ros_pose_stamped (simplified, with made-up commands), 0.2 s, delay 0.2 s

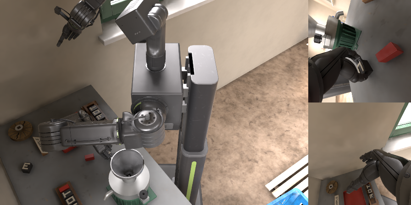R 430 -209 458, 62 23 -75, 3 -96 -26, 81, tips 13 -10 103, 18 89 104, 3 90 105, -11 90 102, -24 88 86. L 272 42 26, -35 -21 -91, 52 -85 -1, 35, tips 13 -15 104, 20 -62 105, 6 -62 105, -8 -34 51, -17 -33 46. Base. Camera 48 771 1170, 1 -67 -74, -100 -1 0
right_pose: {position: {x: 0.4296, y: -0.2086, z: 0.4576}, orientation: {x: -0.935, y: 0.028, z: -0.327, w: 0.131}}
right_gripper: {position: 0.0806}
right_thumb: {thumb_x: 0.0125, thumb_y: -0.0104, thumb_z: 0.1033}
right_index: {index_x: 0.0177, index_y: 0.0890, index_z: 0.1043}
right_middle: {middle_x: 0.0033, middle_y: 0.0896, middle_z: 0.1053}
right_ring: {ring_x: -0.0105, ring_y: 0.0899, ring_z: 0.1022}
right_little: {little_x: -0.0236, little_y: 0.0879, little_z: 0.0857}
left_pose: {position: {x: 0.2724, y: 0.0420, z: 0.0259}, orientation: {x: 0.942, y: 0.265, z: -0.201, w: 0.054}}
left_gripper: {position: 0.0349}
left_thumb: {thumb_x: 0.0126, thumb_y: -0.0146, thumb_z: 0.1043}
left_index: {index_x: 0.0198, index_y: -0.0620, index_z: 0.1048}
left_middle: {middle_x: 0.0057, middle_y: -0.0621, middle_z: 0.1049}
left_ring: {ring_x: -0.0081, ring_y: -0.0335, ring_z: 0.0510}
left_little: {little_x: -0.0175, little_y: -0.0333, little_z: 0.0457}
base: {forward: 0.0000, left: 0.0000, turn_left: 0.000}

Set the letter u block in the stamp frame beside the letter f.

right_pose: {position: {x: 0.4297, y: -0.2085, z: 0.4576}, orientation: {x: -0.935, y: 0.028, z: -0.327, w: 0.131}}
left_pose: {position: {x: 0.2735, y: 0.0364, z: 0.0514}, orientation: {x: 0.923, y: 0.321, z: -0.203, w: 0.063}}
left_gripper: {position: 0.0199}
left_thumb: {thumb_x: 0.0136, thumb_y: -0.0333, thumb_z: 0.1004}
left_index: {index_x: 0.0188, index_y: -0.0524, index_z: 0.1030}
left_middle: {middle_x: 0.0053, middle_y: -0.0525, middle_z: 0.1022}
left_ring: {ring_x: -0.0082, ring_y: -0.0335, ring_z: 0.0492}
left_little: {little_x: -0.0173, little_y: -0.0332, little_z: 0.0445}
base: {forward: 0.0000, left: -0.0001, turn_left: 0.000}
